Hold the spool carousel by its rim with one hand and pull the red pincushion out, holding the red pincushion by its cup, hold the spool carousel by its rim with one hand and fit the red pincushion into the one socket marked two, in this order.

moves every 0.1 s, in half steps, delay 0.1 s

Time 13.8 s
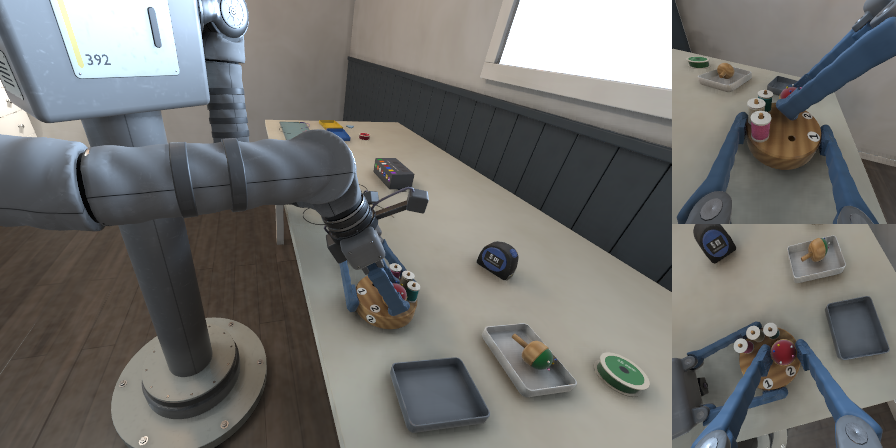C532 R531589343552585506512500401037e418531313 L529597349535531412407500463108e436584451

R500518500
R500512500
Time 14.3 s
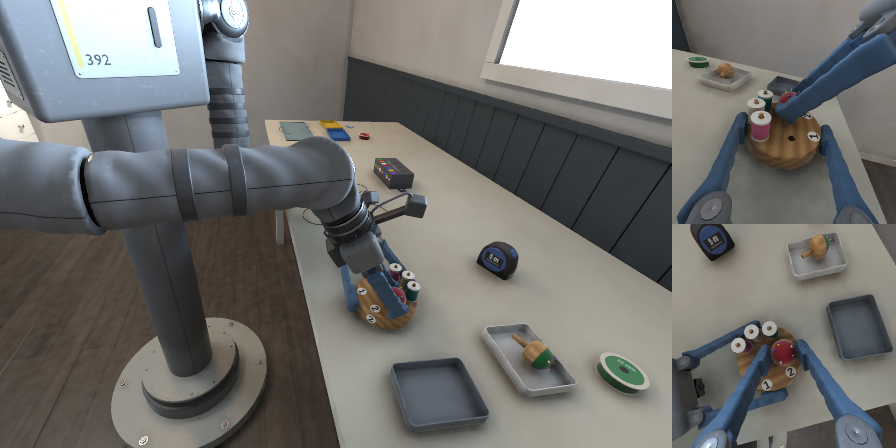C532 R531591343552585506512500401037e418531313 L529597349535530412407500463108e436584451

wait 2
R500502500501500502513 L499508503e494500494
L499502503501500502515
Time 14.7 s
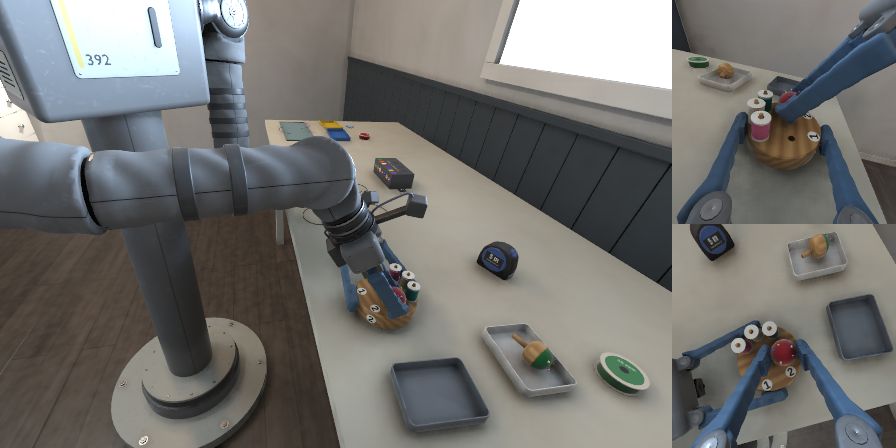C532 R531591343552585506512500401037e418531313 L529597349535530412407500463108e436584451

R500504500
L499500503
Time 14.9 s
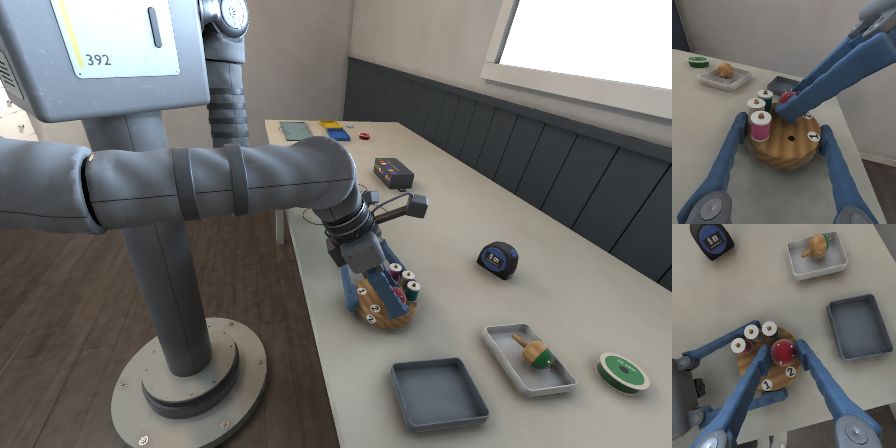C532 R531591343551586506512500401037e418531313 L529597349535530412407500463108e436584451

hold
hold
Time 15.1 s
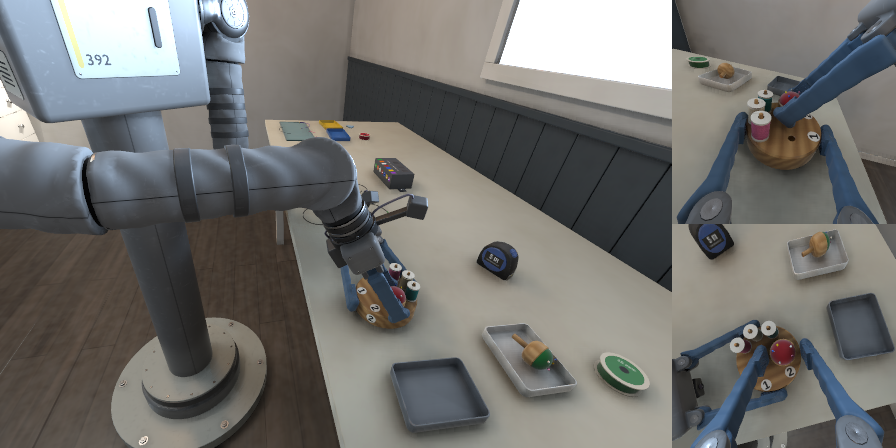C532 R531591343551586506512500401050e418531314 L529597349535531412407500463110e436584451

hold
R497498499 L498500501
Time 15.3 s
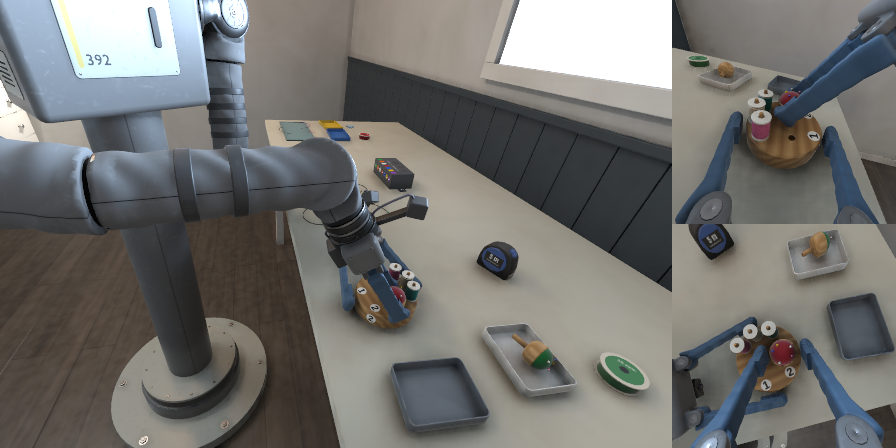C532 R531591343551586506512500401050e418531314 L529597350535531412407500463124e435584451

R492486498 L494494513
R482470497 L486488532
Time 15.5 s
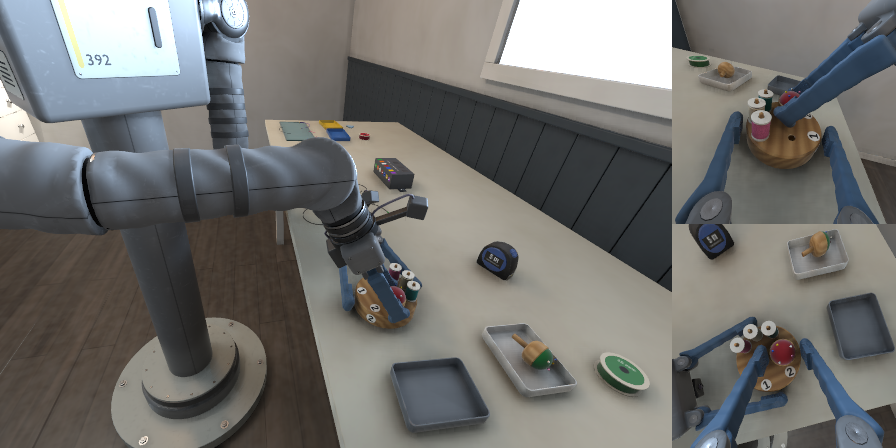C532 R531591343551586506512500401050e418531314 L529597350535531412407500463124e435584451

R472450496 L478476556
R460434496e472478461 L472462573
